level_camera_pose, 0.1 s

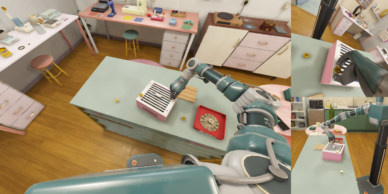R 207 605 388, -1 100 1, -76 0 -65, 32, tips 15 23 124, 24 70 126, 6 70 125, -10 40 66, -22 39 60. Base. Head -5 58. Camera 737, 0 85 53, 100 0 0
R552651347499600501424500435032t500500500i500500500m500500500r500500500l500500500 B500500500 E500500

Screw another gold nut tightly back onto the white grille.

R552651347500600501462501408024t500504500i500494500m500496500 E501499
